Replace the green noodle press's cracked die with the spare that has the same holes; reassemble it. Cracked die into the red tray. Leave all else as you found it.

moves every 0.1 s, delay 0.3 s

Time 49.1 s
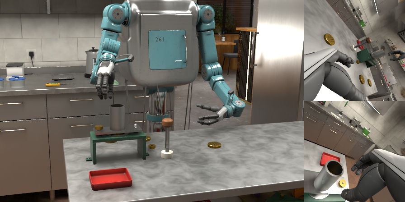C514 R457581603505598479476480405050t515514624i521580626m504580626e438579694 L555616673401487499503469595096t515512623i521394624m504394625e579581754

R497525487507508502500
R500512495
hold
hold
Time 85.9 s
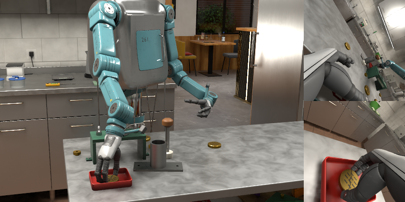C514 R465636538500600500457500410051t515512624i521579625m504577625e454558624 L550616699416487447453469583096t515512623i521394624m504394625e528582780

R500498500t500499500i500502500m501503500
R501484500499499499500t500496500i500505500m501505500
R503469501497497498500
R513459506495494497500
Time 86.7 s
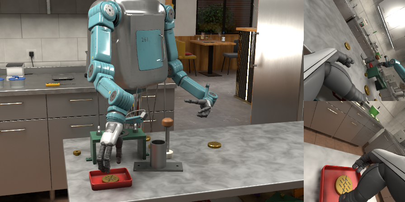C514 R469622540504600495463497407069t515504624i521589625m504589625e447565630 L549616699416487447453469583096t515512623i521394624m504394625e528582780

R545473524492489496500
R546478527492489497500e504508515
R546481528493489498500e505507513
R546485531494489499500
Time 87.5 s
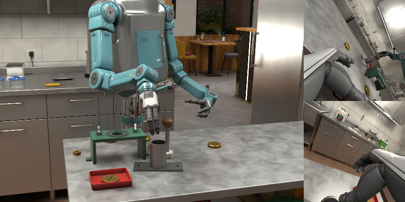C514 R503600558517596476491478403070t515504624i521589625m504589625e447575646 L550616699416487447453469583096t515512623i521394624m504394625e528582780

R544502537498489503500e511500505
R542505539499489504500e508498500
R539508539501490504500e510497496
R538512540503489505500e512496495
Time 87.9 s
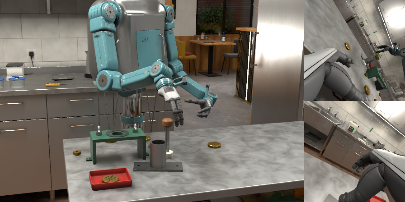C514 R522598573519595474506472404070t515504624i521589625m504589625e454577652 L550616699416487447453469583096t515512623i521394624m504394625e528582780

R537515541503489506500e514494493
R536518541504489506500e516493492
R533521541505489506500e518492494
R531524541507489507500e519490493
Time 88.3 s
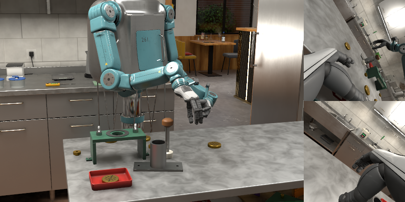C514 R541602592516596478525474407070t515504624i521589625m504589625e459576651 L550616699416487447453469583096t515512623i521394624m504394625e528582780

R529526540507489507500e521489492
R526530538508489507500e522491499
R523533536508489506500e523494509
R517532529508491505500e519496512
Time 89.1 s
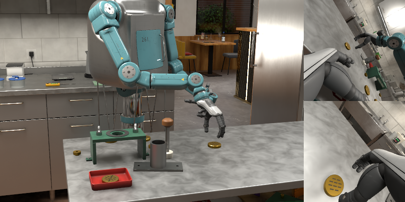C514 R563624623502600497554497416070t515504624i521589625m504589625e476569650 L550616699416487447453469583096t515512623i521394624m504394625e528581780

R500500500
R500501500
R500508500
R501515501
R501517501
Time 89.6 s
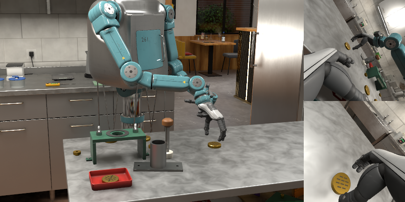C514 R564628625500600500557500418070t515504624i521589625m504589625e478569652 L550616699416487447453469583096t515512623i521394624m504394625e528581780

R501515501
R500512500
R500509500
hold
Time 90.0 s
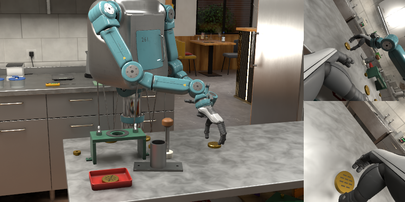C514 R565633626500600500557500418070t515504624i521589625m504589625e479569653 L550616699416487447453469583096t515512623i521394624m504394625e528581780

R500501500500499500500
R500500500
hold
Rt500503500i500498500m500497500
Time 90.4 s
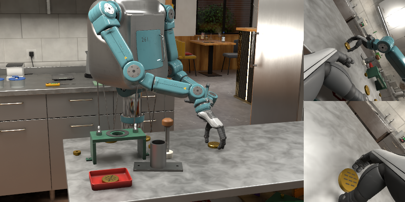C514 R565637626500600500557500418070t515504624i521589625m504589625e480568654 L550616699416487447453469583096t515512623i521394624m504394625e528581780

Rt500505500i500495500m500495500
hold
Rt500505500i500495500m500495500
Rt500504500i500495500m500495500
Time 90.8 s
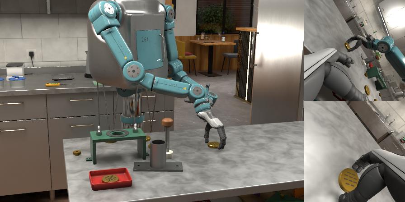C514 R565637626500600500557500418069t515504624i521589625m504589625e480568654 L550616699416487447453469583096t515512623i521394624m504394625e528581780

Rt500504500i500495500m500495500
Rt500504500i500495500m500495500
Rt500504500i500495500m500495500
Rt500504500i500499500m500495500
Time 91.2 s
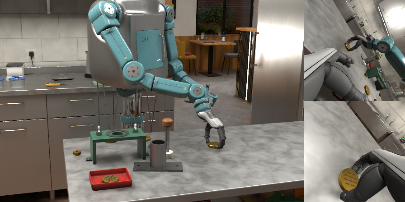C514 R565637626500600500557500418057t515510624i521583625m505582625e480568654 L550616699416487447453469583096t515512623i521394624m504394625e528581780

Rt500499500i500501500m500495500
Rt500503500i500497500m499500500
Rt501511499i500492499m500498499
Rt501519497i499488498m500496498
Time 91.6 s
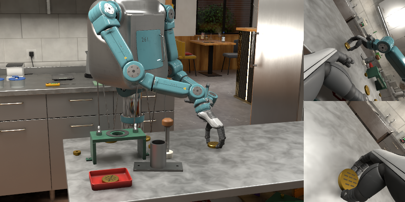C514 R565637626500600500557500418050t515513624i521579626m505577625e480568654 L550616699416487447453469583096t515512623i521394624m504394625e528581780

Rt501520497i499488498m500495499
Rt501520497i499487498m500493499
R500498500
R500496500
R501494500
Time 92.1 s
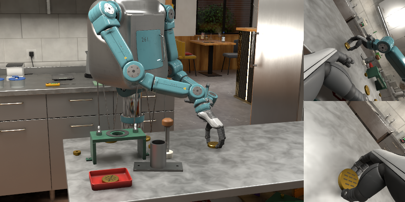C514 R565637626500600500557500418047t515515624i521578625m504576625e480568654 L550616699416487447453469583096t515512623i521394624m504394625e528581780

R500493500
R500494500
R500497500
hold
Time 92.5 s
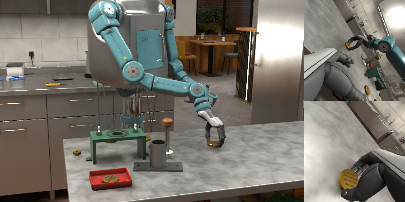C514 R565635626500600500557500418047t515515624i521577625m504575625e480569654 L550616699416487447453469583096t515512623i521394624m504394625e528581780

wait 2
R500482500
R500464500
R500451500
R500448500
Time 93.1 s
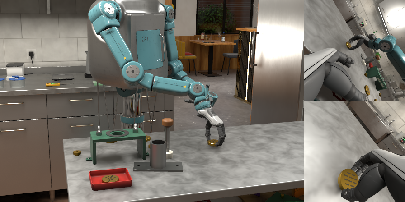C514 R565634626500600500557500418047t515515624i521577625m504575625e479569653 L550616699416487447453469583096t515512623i521394624m504394625e528581780

R500453499e500494488
R500465500
R500481500
R500492500
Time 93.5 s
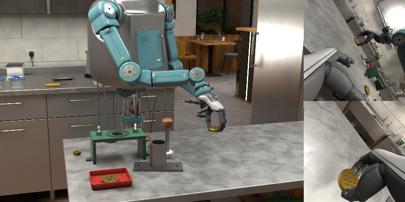C514 R565616626500600500557500418047t515515624i521577625m504575625e477569650 L550616699416487447453469583096t515512623i521394624m504394625e528581780

R500499500
hold
B500501499
B501503492
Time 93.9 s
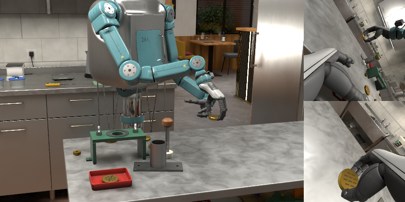C514 R564607626500600500557500418047t515515624i521577625m504575625e477567648 L550616699416487447453469583096t515512623i521394624m504394625e528581780

B504508480
B507513466
B509519454
B511523443
B513526435
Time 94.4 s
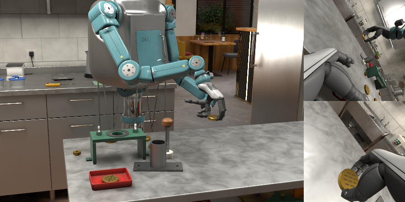C514 R563607624500600500555500416047t515515624i521577625m504575625e476567648 L550616697415487449455469584096t515512623i521394624m504394625e531581779

B514527430
B515528428
B515528429
B514526432
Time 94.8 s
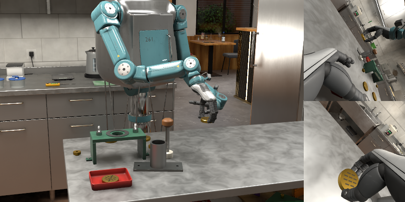C514 R553607616500600500540500409047t515515624i521577625m504575625e472567654 L553616690407487464470469590096t515512623i521394624m504394625e547581774

B512523439
B510520448
B508516459
B505511472
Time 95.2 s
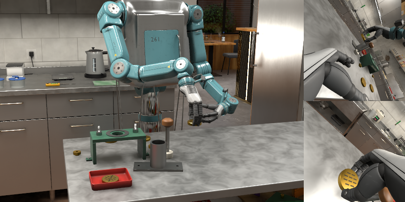C514 R541607607500600500522500402047t515515624i521577625m504575625e467567661 L554616680402487483488469594096t515512623i521394624m504394625e567581762

B502506486
hold
Rt500519497
hold
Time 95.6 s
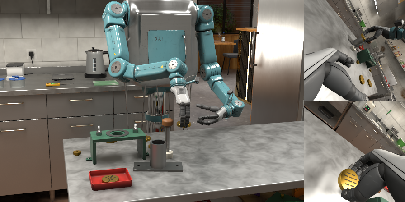C514 R529607603500600500507500400047t515515624i521577625m504575625e466567667 L554617673401487498503469595096t515512623i521394624m504394625e578581754

hold
R500497500499500500500
R499486501496500499500
R497473501492499497500e487500497
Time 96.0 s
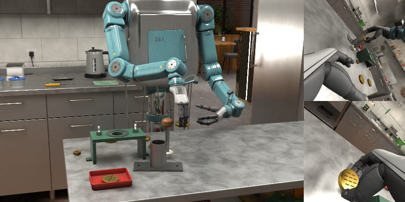C514 R529607603500600500506500400046t514515624i521577625m504575625e466567667 L554616672401487499503469595096t515512623i521394624m504394625e578581753

R493460501489498495500e479500496
R487453500487498495500e475500496
R476454499488498495500
R466462497489499496500
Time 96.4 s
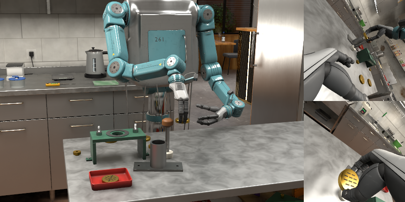C514 R528603603501600496506496400046t514515624i521577625m504575625e463567667 L554616672401487499503469595096t515512623i521394624m504394625e578581753

R456477494491499497500
R449492493494498499500
R447505493497498500500e446494511
R448513492500498500500
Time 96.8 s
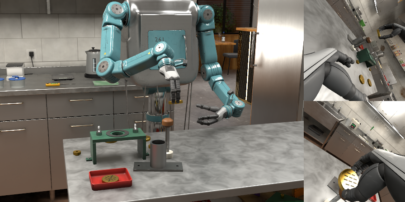C514 R519583601509597476508476403046t514515624i521577625m504575625e450568666 L554616672401487499503469595096t515512623i521394624m504394625e578582753

R450518492503498501500
R452522492506499503500
R454526491509499505500
R456529491511498505500
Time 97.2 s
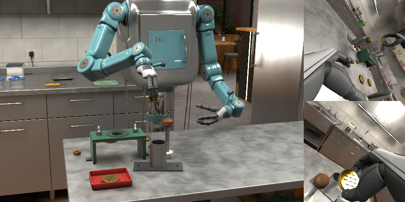C514 R498583598511595471510470405046t514515624i521577625m504575625e428565671 L554616672401487499503469595096t515512623i521394624m504394625e578581753

R459533492513498505500
R464535492513499505500
R476532494511499505500t502520497e497493494
R488526497507499503500
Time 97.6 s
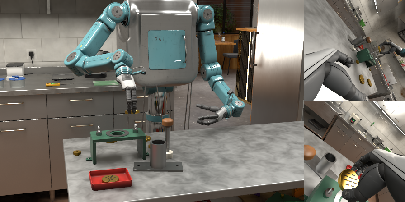C514 R478594595506598483514483403046t514515624i521577625m504575625e415559673 L554616672401487499503469595096t515512623i521394624m504394625e578581753

R496515499503500502500
R500505501501500501500
hold
hold
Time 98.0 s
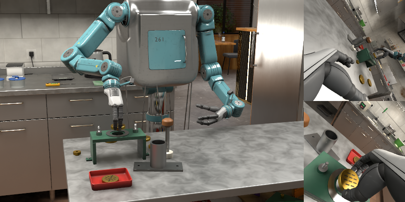C514 R467608593501600499517499401046t514515624i521577625m504575625e413556672 L554616672401487499503469595096t515512623i521394624m504394625e578582753

R500500500
R501501500
R501503500
R501504500
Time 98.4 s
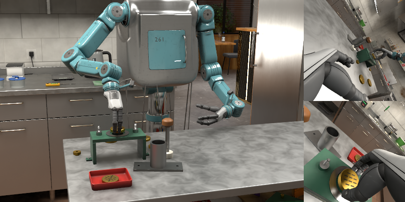C514 R466610593500600500517500401046t514515624i521577625m504575625e413557671 L554616672401487499503469595096t515512623i521394624m504394625e578582753

R500504500
R500504500
hold
hold
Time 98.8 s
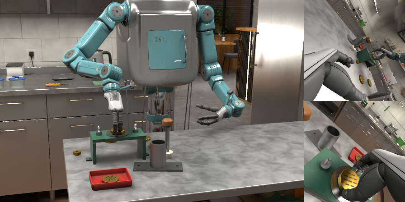C514 R467611593500600500517500401046t514515624i521577625m504575625e414557672 L554616672401487499503469595096t515512623i521394624m504394625e578582753

R500500500
hold
R500501500t502515498i500490499m501495499
R500501500500498500500t501505500i500497500m500498500
R500501500500497500500t500499500i500501500m500501500
R500501500500496500500t500499500i500501500
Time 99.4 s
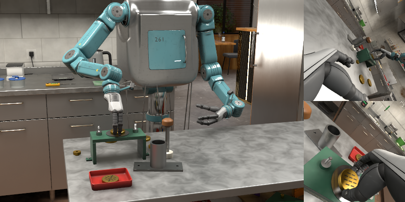C514 R467612593500600500517500401046t514515624i521577625m504575625e414558672 L554616672401487499503469595096t515512623i521394624m504394625e578582753

R500501500501496500500t500499500i500502500m500502500
R500501500501496500500t500498500i500503500m500503500
R501500500500497500500t500495500i500506500m500508500
R500497500500498500500t500494500i500509500m500511500
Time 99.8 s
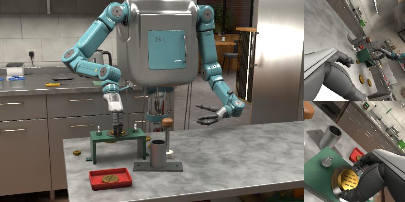C514 R467612593500600500521500402050t514513625i521579625m504576625e413557672 L554616672401487499503469595096t515512623i521394624m504394625e578582753

R500492500t501496500m500511500
R500486500t501499500i500502500m500504500
R500483500m500499500
R500488500
